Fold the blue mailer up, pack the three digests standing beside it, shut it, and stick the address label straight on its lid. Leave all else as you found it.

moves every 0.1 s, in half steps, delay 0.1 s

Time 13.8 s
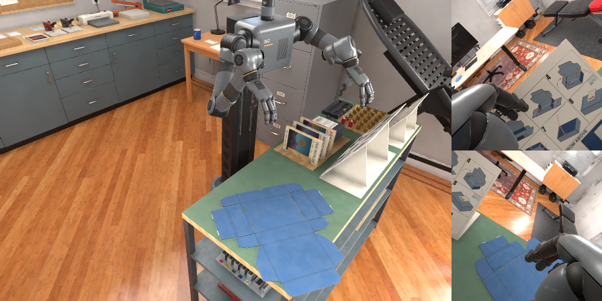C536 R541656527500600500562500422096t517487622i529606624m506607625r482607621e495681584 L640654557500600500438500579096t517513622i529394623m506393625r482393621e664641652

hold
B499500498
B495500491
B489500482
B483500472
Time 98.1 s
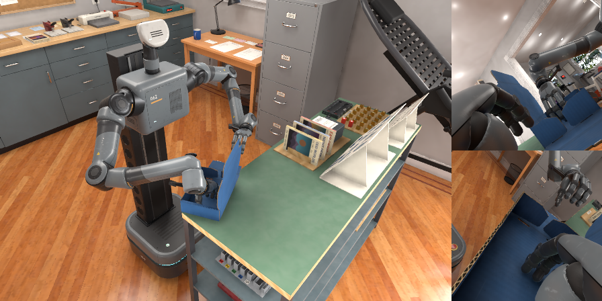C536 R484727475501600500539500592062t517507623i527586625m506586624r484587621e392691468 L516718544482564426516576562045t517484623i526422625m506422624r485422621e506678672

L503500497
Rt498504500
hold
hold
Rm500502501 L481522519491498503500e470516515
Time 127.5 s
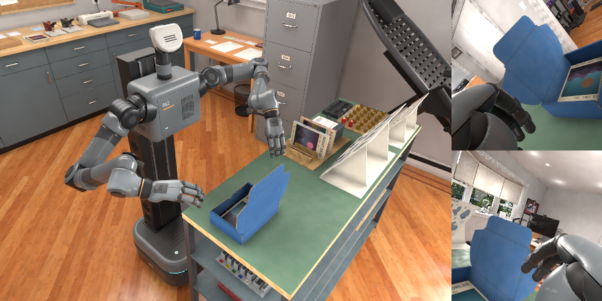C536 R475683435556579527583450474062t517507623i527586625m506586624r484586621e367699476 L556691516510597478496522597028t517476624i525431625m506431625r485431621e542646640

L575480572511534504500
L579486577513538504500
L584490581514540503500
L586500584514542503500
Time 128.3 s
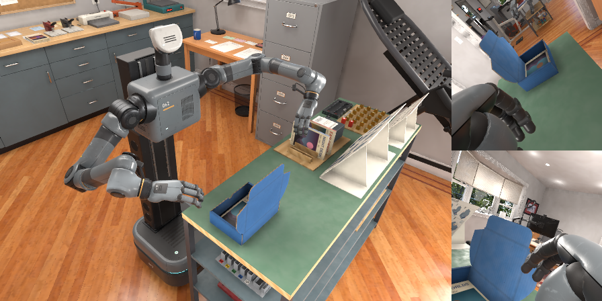C536 R475683435556579527583450474062t517507623i527586625m506586624r484586621e367699476 L589687548501600491547507588028t517476624i525431625m506431625r485431621e544649637

L580520576516538501500e534520429
L544516544513522500500
L513508517506508500500
hold
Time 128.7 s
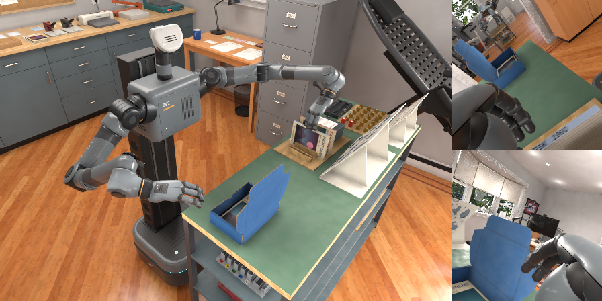C536 R476683435556579527583450474062t517507623i527586625m506586624r484586621e367699476 L604690563500600499569501573028t517476624i525431625m506431625r485431621e550654625

hold
hold
hold
L501502498
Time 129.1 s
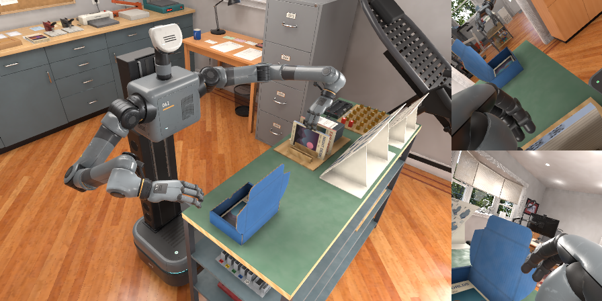C536 R475683435556579527583450474062t517507623i527586625m506586624r484586621e367699476 L604691564500600500569500573028t517476624i525431625m506431625r485431621e550654625

L500502500
L500502500
hold
hold
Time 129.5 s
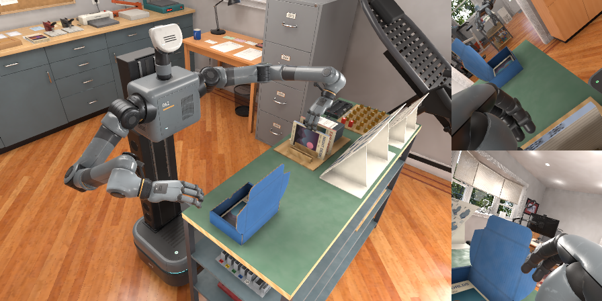C536 R475683435556579527583450474062t517507623i527586625m506586624r484586621e367699476 L604691563500600500569500573028t517476624i525431625m506431625r485431621e550654624

L498502499i500501500m500501500
L498516499t500495500i499506500m500505500r500505500
L498530499
L500538500t500495500i499506500m500505500
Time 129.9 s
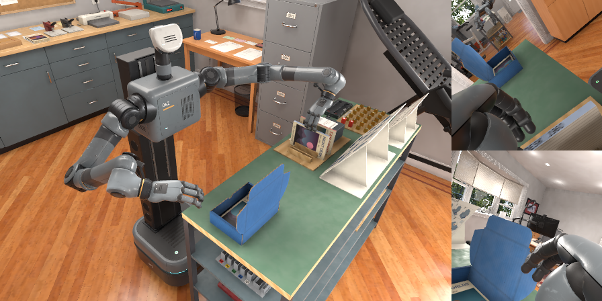C536 R475683435556579527583450474062t517507623i527586625m506586624r484586621e367699476 L604693563500600500569500573024t517474624i525434625m506434625r486433621e550655625

L500536500t500496500i499506500m500506500r500505500
L500522500t500496500i499506500m500506500r500505500
Lt500496500i499506500m500506500
Lt500496500i499507500m500506500r500505500
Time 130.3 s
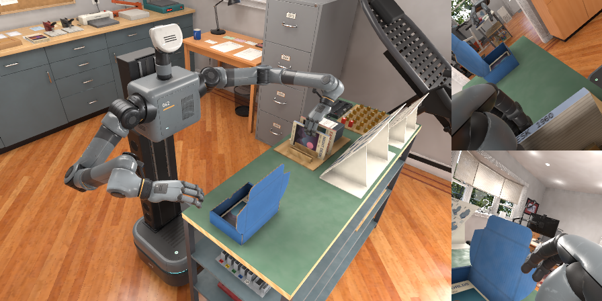C536 R476683435556579527583450474062t517507623i527586625m506586624r484586621e367699476 L604699563500600500569500573013t517469624i525440625m506440625r486438621e550657625

Lt500496500i499507500m500506500r500505500
Lt500499500i500503499m500501500r500505500
Lt501485495i499509496m500503498r501508500
Lt503471487i499516491m500507495
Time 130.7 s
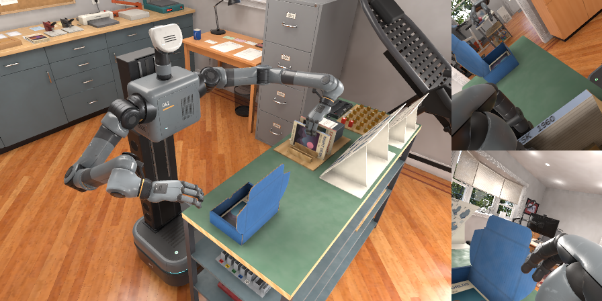C536 R475683435556579527583450474062t517507623i527586625m506586624r484586621e367699476 L604699563500600500569500573007t517468624i524445626m506444626r487444621e550657625

L500496500t505461480i498520488m500510494r500506498
L500468500r501508497
L498436499t506462481i498523488m500510495r501509496
L492424493498496499500m500511495
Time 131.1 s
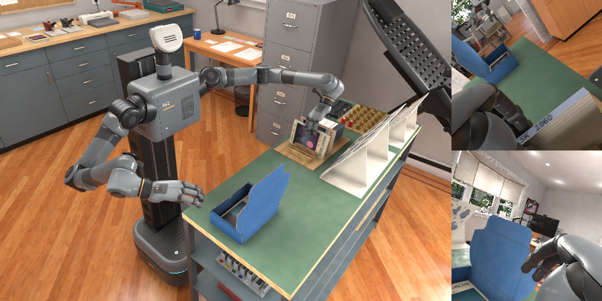C536 R476683435556579527583450474062t517507623i527586625m506586624r484586621e367699476 L604697563500600500569500572004t516465623i524445625m506445624r487445622e550657625

L481430481496490499500
L460450457490480499500t505464482i498525488e486474535
L440468435484470499500
L425480422480464502500
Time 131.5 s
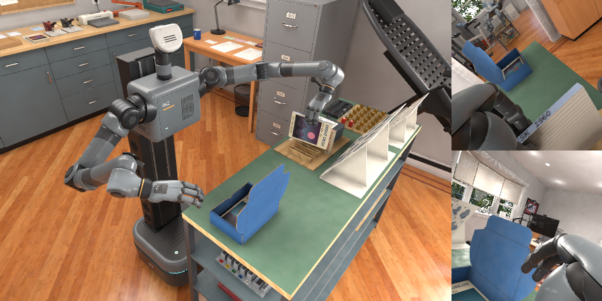C536 R475683435556579527583450474062t517507623i527586625m506586624r484586621e367699476 L600683558501600496563502578004t517465623i524444625m506445624r487447622e549651628

L420482418478462501500
L417484413477460501500
L417486413477460499500
L417490413477460499500e471458530
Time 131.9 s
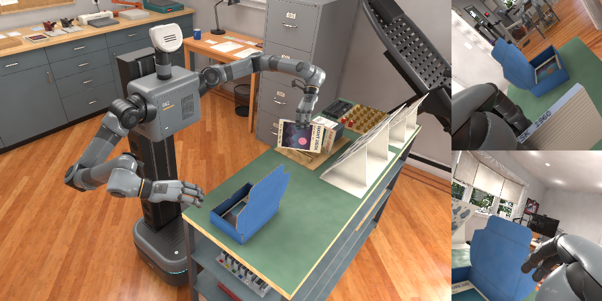C536 R475683435556579527583450474062t517507623i527586625m506586624r484586621e367699476 L583679540504598483539514591004t517465623i524444625m506446624r487447622e542646640

L421492416477460499500e480464516
L431496428479466499500e489478507
L441500438481474500500e500496500
L449502445483476501500e509512492
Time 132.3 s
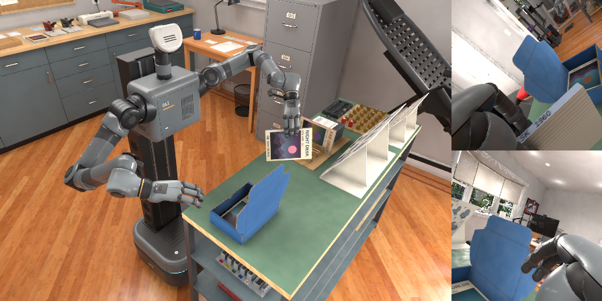C536 R475683435556579527583450474062t517507623i527586625m506586624r484586621e367699476 L567677522512595471513528595004t517465623i524444625m506446624r487448621e538639643

L448504447485478499500
L446508446485478499500e528570474
Re500502500 L448510447485478499500m500509496e531606464
L447510444484474499500e531630441
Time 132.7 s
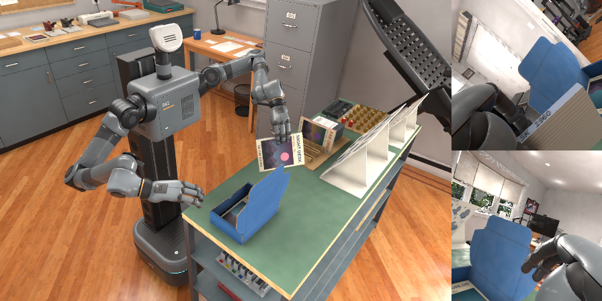C536 R475683435556579527583450474062t517507623i527586625m506586624r484586621e367699476 L555679509518591463495538592004t517465623i524444625m506446624r487448621e544653638

L437514430482468498500e527646408
L426518418477462499500e515646374
L417520409477460499500e499630348
L415520408478460497500e481604337
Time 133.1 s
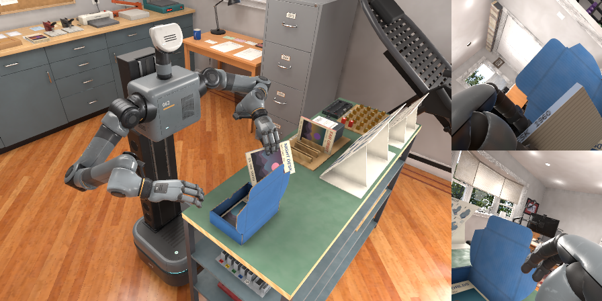C536 R476683435556579527583450474062t517507623i527586625m506586624r484586621e367699476 L541682493529585456472551581004t517465623i524444625m506446624r487448621e547683612

L414522412480462497500e462578337
L416522412480462497500e446556340
L414520412480460497500e432538344
L424518424482466498500e433522374
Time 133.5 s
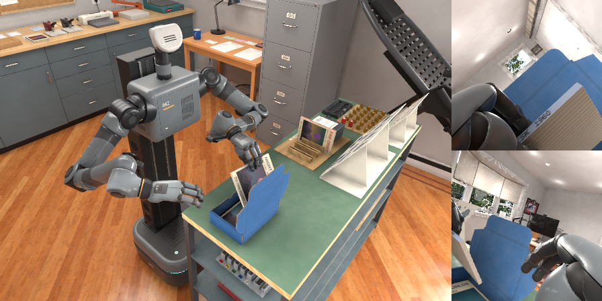C536 R475683435556579527583450474062t517507623i527586625m506586624r484586621e367699476 L524687474543578454452563561004t517465623i524444625m506446624r487448621e536696578

L457508458t504464482i498526487r501508496
L489502490496496499500
hold
hold
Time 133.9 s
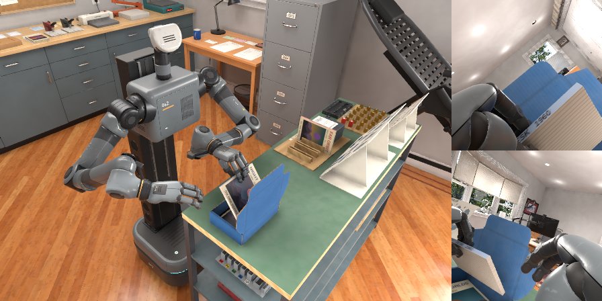C536 R475684434556578527583450474062t517507623i527586625m506586624r484586621e367699476 L516688466549575455445567551004t517465623i524444625m506446624r487448621e531697569

hold
hold
L496498499
L497496501
